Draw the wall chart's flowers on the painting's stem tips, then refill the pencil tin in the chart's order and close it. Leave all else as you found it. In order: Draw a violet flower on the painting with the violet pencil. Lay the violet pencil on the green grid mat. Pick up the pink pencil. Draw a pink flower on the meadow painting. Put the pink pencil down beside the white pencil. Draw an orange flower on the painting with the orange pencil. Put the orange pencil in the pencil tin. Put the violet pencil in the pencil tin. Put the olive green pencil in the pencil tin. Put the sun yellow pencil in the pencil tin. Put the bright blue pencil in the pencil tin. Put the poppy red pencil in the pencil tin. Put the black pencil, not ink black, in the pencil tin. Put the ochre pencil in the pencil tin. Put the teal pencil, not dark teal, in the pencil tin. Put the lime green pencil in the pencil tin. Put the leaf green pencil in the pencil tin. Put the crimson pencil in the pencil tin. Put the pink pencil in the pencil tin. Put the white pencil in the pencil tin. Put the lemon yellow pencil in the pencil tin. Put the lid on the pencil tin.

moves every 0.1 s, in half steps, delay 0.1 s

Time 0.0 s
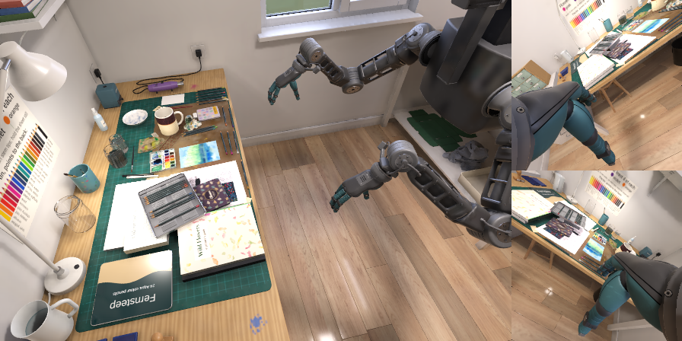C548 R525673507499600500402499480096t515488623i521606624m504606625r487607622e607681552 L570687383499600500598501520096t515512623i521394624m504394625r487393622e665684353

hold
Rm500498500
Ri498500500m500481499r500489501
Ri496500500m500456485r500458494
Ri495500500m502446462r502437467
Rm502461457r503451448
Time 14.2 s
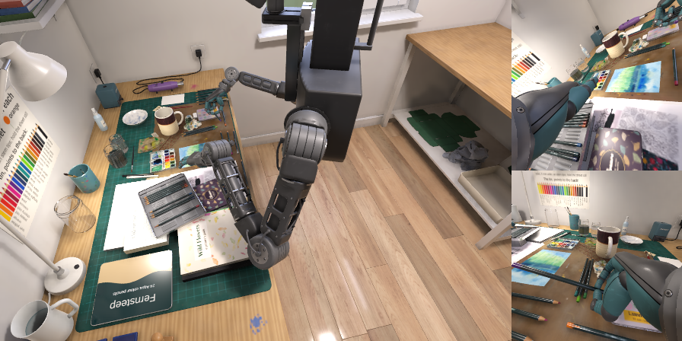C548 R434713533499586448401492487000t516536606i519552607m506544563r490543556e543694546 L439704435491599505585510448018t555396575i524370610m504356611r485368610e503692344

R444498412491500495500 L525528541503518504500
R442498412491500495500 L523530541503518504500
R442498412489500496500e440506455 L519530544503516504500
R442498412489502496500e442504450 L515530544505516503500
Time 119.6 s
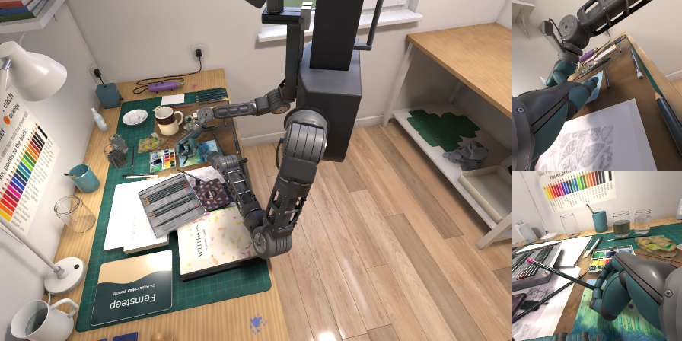C548 R412723470508571430401500488000t518537606i519553608m507545563r490543556e520693533 L446732465485596522555527421021t555396575i524366608m505354609r485365607e505697353

hold
R506500499t502516491
R504500501
R502502502
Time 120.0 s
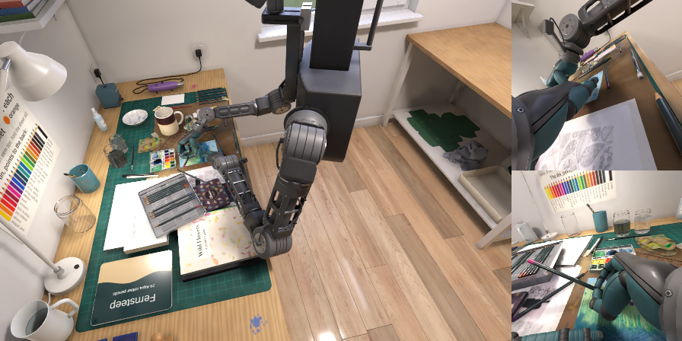C548 R413723470508571430401500488000t518537606i519553608m507545563r490543556e521694533 L446732465485596522555527421021t555396575i524366608m505354609r485365607e505697353

R500502502
R498500498
hold
R501502496
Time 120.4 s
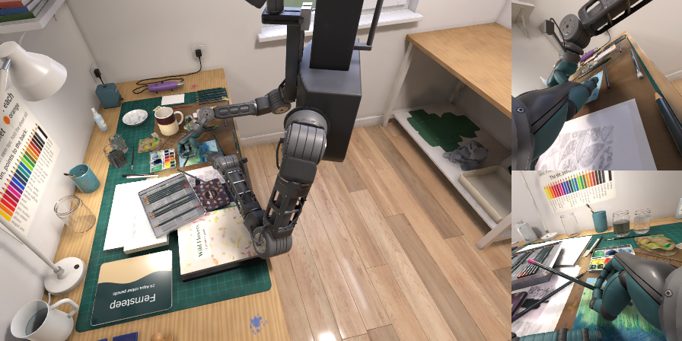C548 R413723471508571430401500488000t518537606i519553608m507545563r490543556e520693533 L446732465485596522555527421021t555396575i524366608m505354609r485365607e505697353

R505502495
R508502497i504483486
R506502501
R503502504
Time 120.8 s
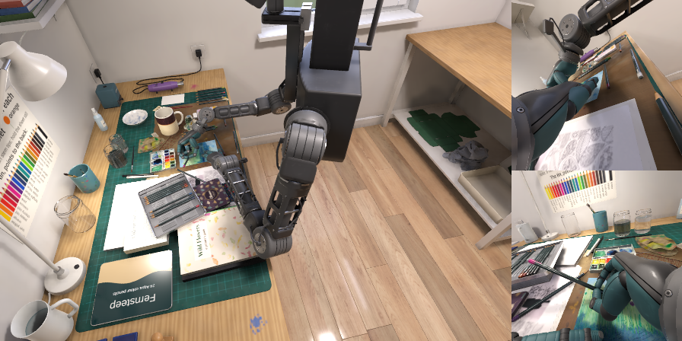C548 R413723470508571430401500488000t518537606i519553608m507545562r490543556e521694533 L446732465485596522555527421021t555396575i524366608m505354609r485365607e505697353

R498500502
R498500500
R497500496
R501502496
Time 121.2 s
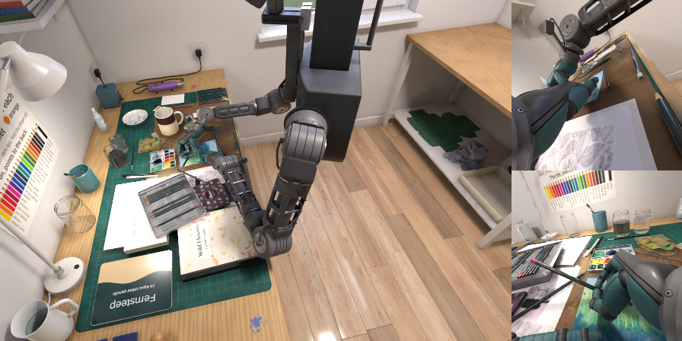C548 R413723471508571430401500488000t518537606i519553608m507545562r490543556e520693533 L446732465485596522555527421021t555396575i524366608m505354609r485365607e505697353

R505502495
R508502499
R506500501
R503500504
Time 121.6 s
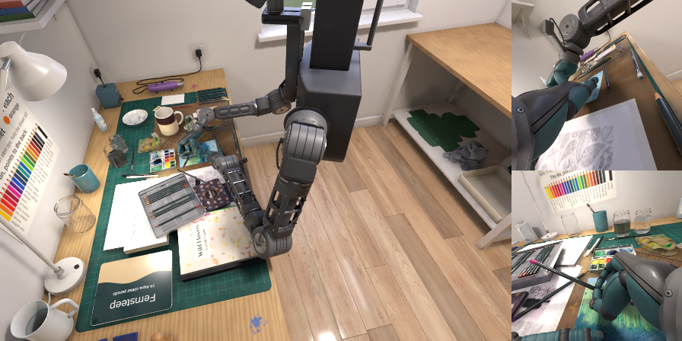C548 R413723470508571430401500488000t518537606i519553608m507545562r490543556e521694533 L446732465485596522555527421021t555396575i524366608m505354609r485365607e505697353

R499502504
R496502501
R497500494
R503500493
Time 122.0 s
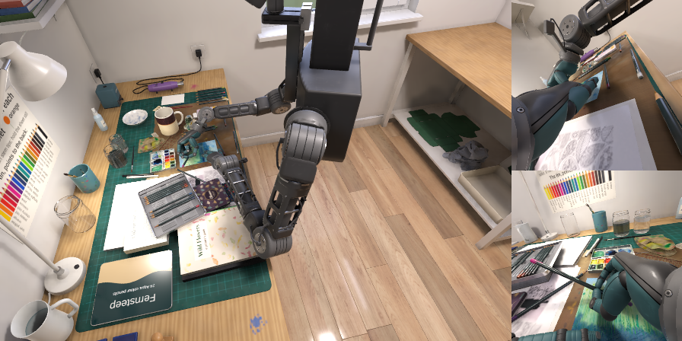C548 R413723471508571430401500488000t518537606i519553608m507545562r490543556e520693533 L446732465485596522555527421021t555396575i524366608m505354609r485365607e505697353

R507502495
R508502499
R507500503
R503500506
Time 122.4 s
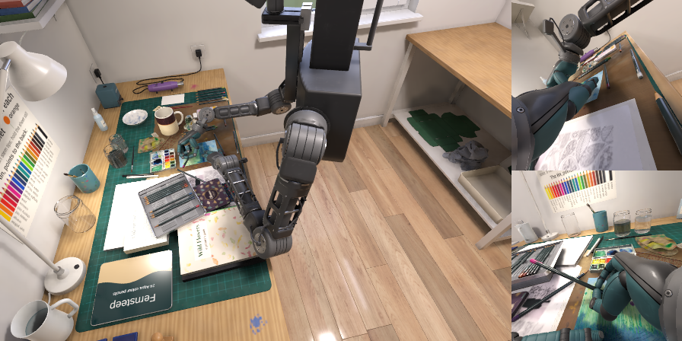C548 R413723470508571430401500488000t518537606i519553608m507545562r490543556e521694533 L446732465485596522555527421021t555396575i524366608m505354609r485365607e505697353

R499502504
R496502499
R497500494
R501500492
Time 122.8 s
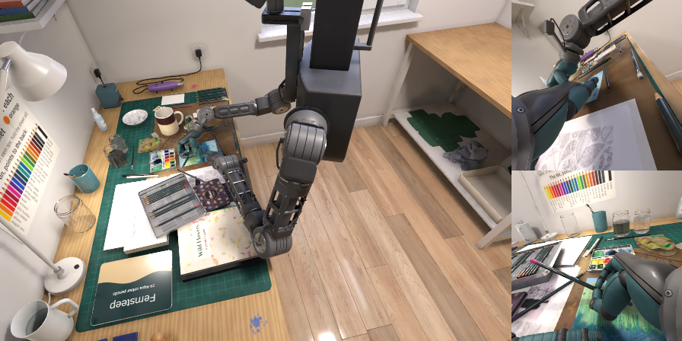C548 R413723470508571430401500488000t518537606i519553608m507545562r490543556e520693533 L446732465485596522555527421021t555396575i524366608m505354609r485365607e505697353

R505500493
R507498495
R506496499
R502492500
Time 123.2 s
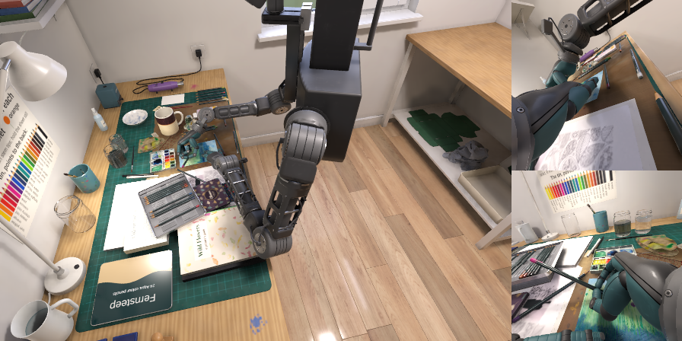C548 R413722470508571430401500488000t518537606i519553608m507545562r490543556e521694533 L446732465485596522555527421021t555396575i524366608m505354609r485365607e505697353

R502490500t502516492i504483485
R502492500
hold
hold
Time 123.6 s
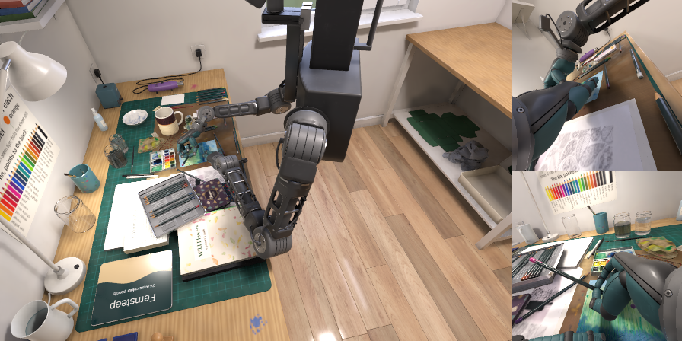C548 R413721470508571430401500488000t518537606i519554608m507545562r490543556e520693533 L446732465485596522555527421021t555396575i524366608m505354609r485365607e505697353

hold
R492492501
R479482505
R459472508
R445470513
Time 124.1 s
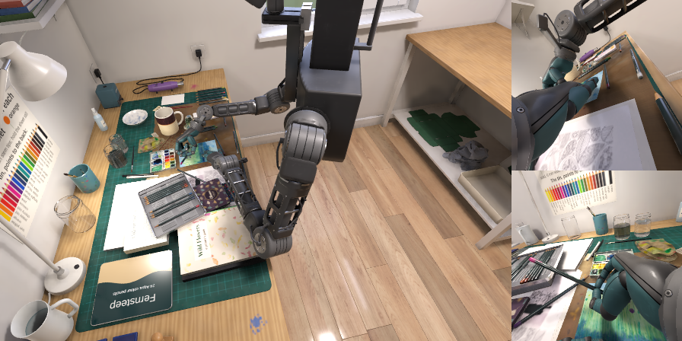C548 R410718471508571430401500488000t518537606i519554608m507545562r490543556e516691533 L446732465485596522555527421021t555396575i524366608m505354609r485365607e505697353

R440470515
R446474515
R459480510
R475486506
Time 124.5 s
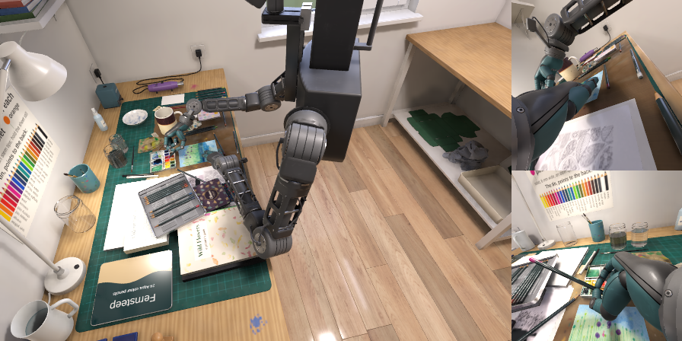C548 R397712474509571430401500488000t518537606i519554608m507545562r490543556e506685530 L446732465485596522555527421021t555396575i524366608m505354609r485365607e505697353

R490494502
R498500500
hold
hold
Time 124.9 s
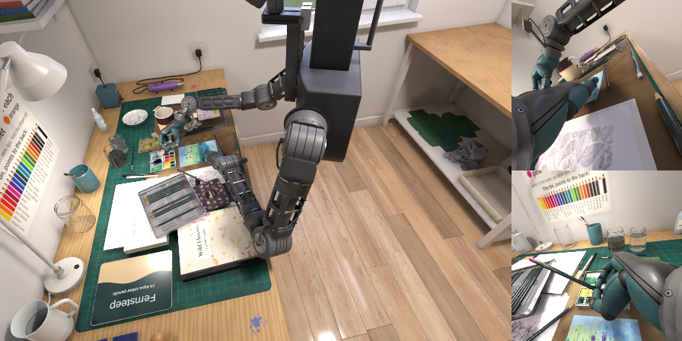C548 R395711474509571430401500488000t518537606i519554608m507545562r490543556e504684530 L446732465485596522555527421021t555396575i524366608m505354609r485365607e505697353

R516508498
R528516496
R538524494
R541524494
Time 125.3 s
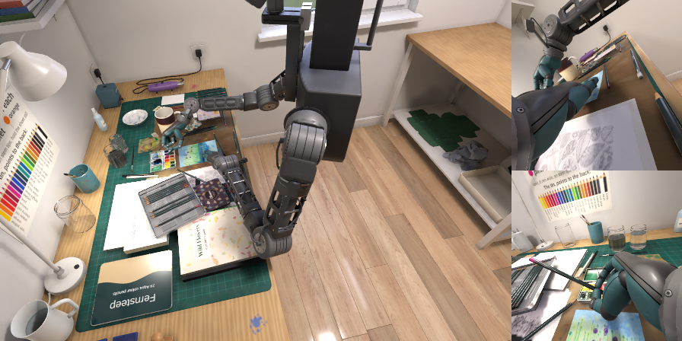C548 R401714473508571430401500488000t518537606i519554608m507545562r490543556e508687531 L446732465485596522555527421021t555396575i524366608m505354609r485365607e505697353

R543526493
R543526493
R543526493
R541522494
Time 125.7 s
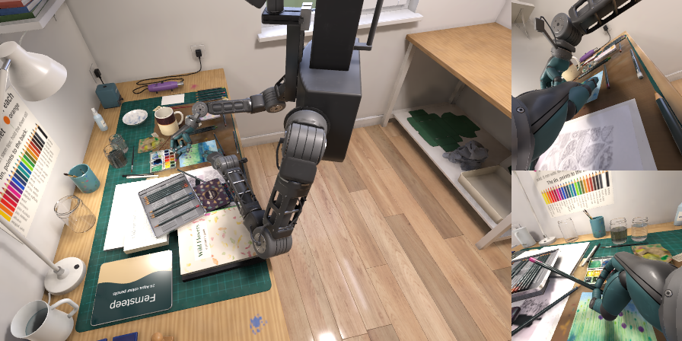C548 R409719472508571430401500488000t518537606i519554608m507545562r490543556e516692533 L446732465485596522555527421021t555396575i524366608m505354609r485365607e505697353

R536520494t502515493i504482484
R526516496
R516512498
R506510499
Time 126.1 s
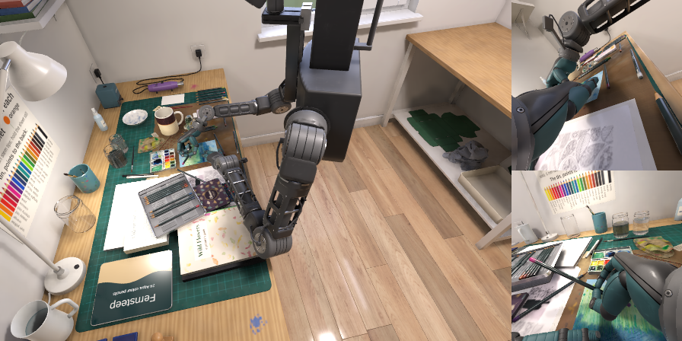C548 R414722472508571430401500488000t518537606i519553608m507545562r490543556e521694534 L446732465485596522555527421021t555396575i524366608m505354609r485365607e505697353

hold
R502506498
R502504500
hold
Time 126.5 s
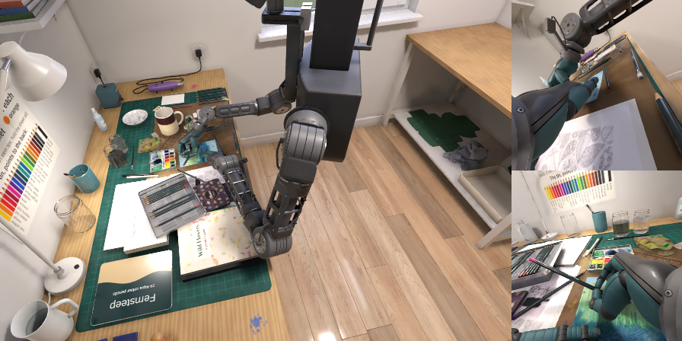C548 R414723472508571430401500488000t518537606i519553608m507545562r490543556e521694533 L446732465485596522555527421021t555396575i524366608m505354609r485365607e505697353

hold
hold
hold
R500502498
R499502496
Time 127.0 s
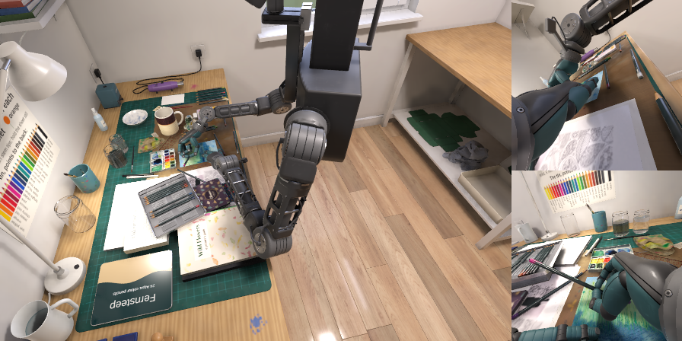C548 R414723472508571430401500488000t518537606i519553608m507545562r490543556e521694533 L446732465485596522555527421021t555396575i524366608m505354609r485365607e505697353

R501502496
R505502495
R506500499
R506500501
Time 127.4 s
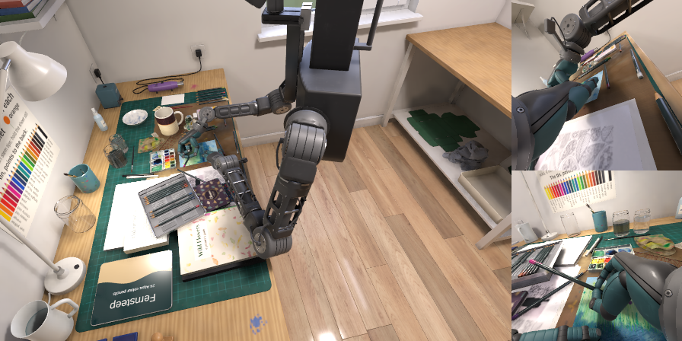C548 R414723471508571430401500488000t518537606i519553608m507545562r490543556e521694533 L446732465485596522555527421021t555396575i524366608m505354609r485365607e505697353

R503502504
R500502502
R498502500
R497502496
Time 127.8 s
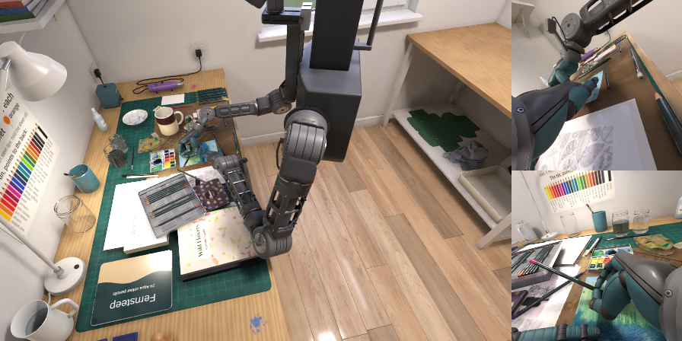C548 R414723472508571430401500488000t518537607i519554608m507545562r490543556e521694533 L446732465485596522555527421021t555396575i524366608m505354609r485365607e505697353

R501500494
R505500493
R508502499
R507502503
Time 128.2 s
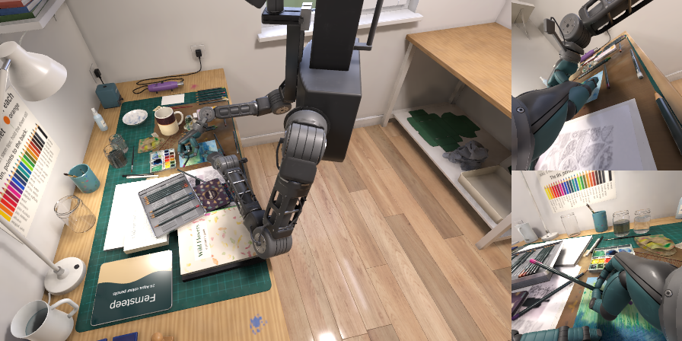C548 R414723471508571430401500488000t518537607i519553608m507545562r490543556e521694533 L446732465485596522555527421021t555396575i524366608m505354609r485365607e505697353

R503502506
R499502504
R496500501
R497500494
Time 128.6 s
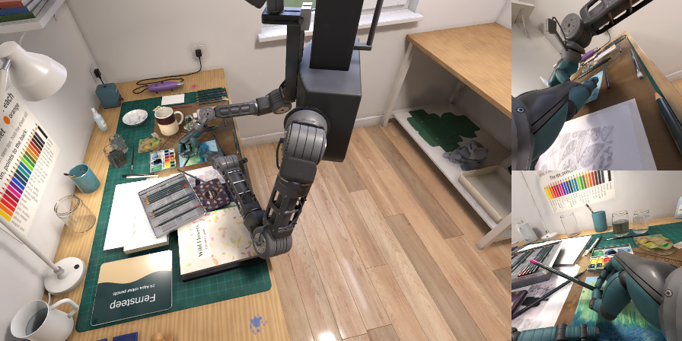C548 R413723472508571430401500488000t518537607i519553608m507545562r490543556e521694533 L446732465485596522555527421021t555396575i524366608m505354609r485365607e505697353

R503502491
R507502493
R510502498
R507500503
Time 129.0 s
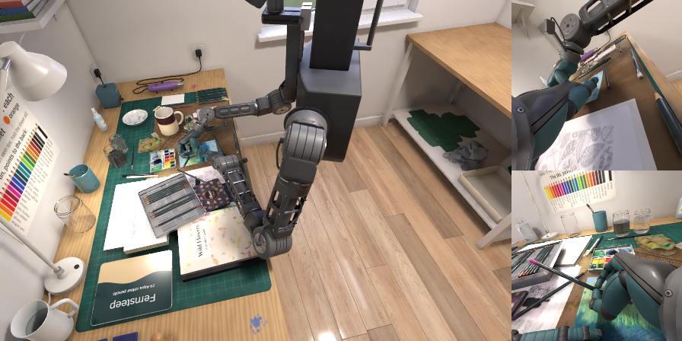C548 R414723471508571430401500488000t518536607i519553608m507545562r490543556e522694533 L446732465485596522555527421021t555396575i524366608m505354609r485365607e505697353

R503500506
R497502505
R496502501
R497502494
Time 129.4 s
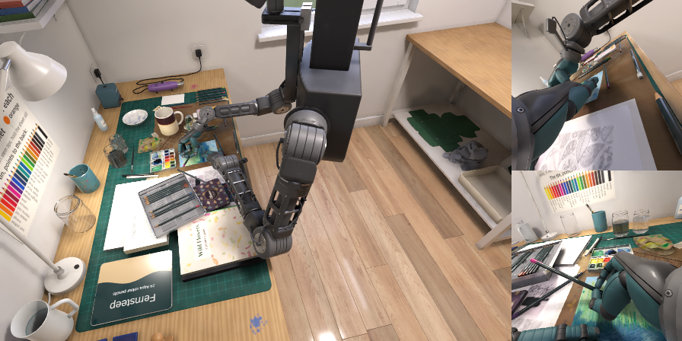C548 R413723472508571430401500488000t518536607i519553608m507545562r490543556e521694533 L446732465485596522555527421021t555396575i524366608m505354609r485365607e505697353

R503502491
R507500493
hold
R503502504
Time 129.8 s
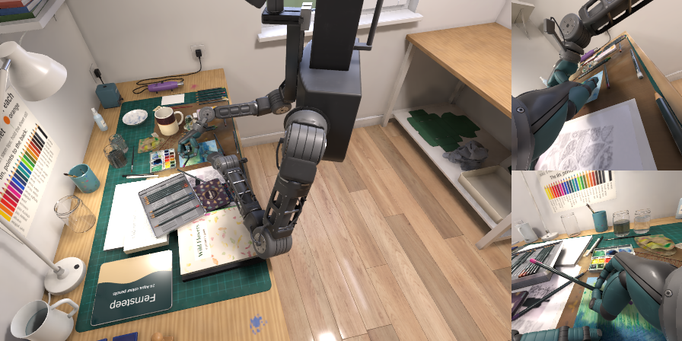C548 R414723471508571430401500488000t518536607i519553608m507545562r490543556e521694533 L446732465485596522555527421021t555396575i524366608m505354609r485365607e505697353

hold
hold
hold
R500502498
R496502499
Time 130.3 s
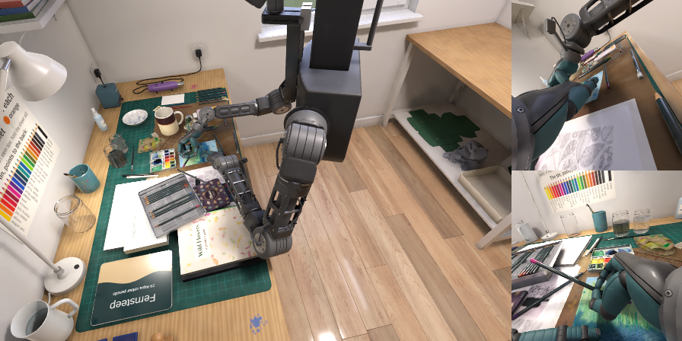C548 R413723471508571430401500488000t518536607i519553608m507545562r490543556e521694533 L446732465485596522555527421021t555396575i524366608m505354609r485365607e505697353

R499500496
R505500495
R510502498
R507502503
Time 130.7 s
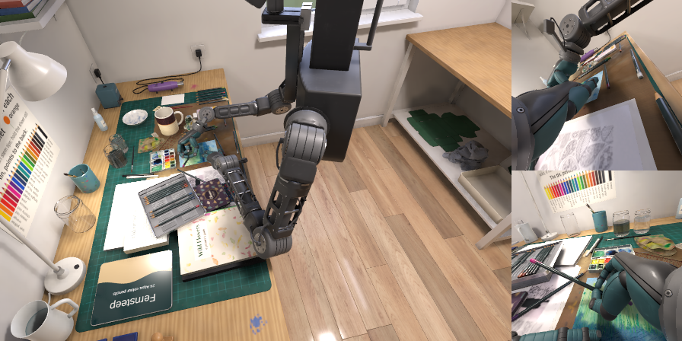C548 R414723471508571430401500488000t518536607i519553608m507545562r490543556e521694533 L446732465485596522555527421021t555396575i524366608m505354609r485365607e505697353

R503502506
R497502505
R496500501
R497500494
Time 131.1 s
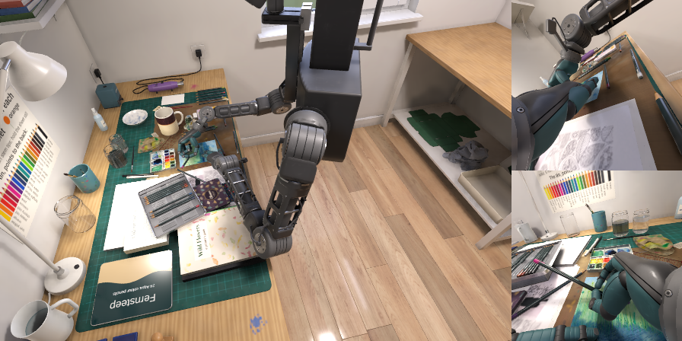C548 R413723472508571430401500488000t519536608i519552607m507545562r490543556e521694533 L446732465485596522555527421021t555396575i524366608m505354609r485365607e505697353

R503500491t501518490
R507502493
R510502498
R509502505t501519487i502488494
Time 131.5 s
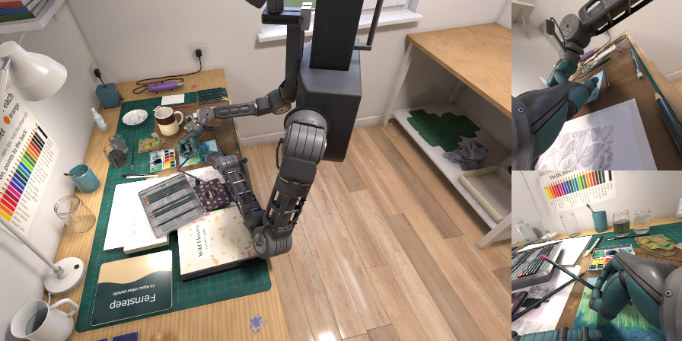C548 R414723471508571430401500488000t519538607i520549604m507545562r490543556e521694533 L446732465485596522555527421021t555396575i524366608m505354609r485365607e505697353

R501500508
R497500505
R494500499t502518489i503486491
R495502493t502517489
